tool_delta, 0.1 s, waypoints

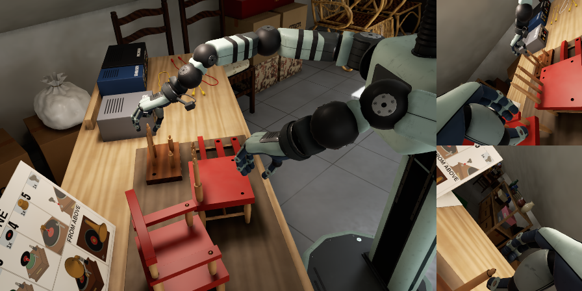R -244 539 838, -31 95 -9, -92 -32 -23, 36, tips 13 15 105, 20 64 105, 5 64 106, -8 34 55. L 54 429 496, -17 98 11, 81 21 -54, 20, tips 13 -23 105, 18 -56 106, 4 -56 105, -10 -56 102. Base. Camera 714, -3 59 80, 100 6 0

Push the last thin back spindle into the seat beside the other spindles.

R500498504500500500499t500502500i500500500m500499500r500500499 L499500500500500500499t500500500i500500500m500499500r500500500 B500500500
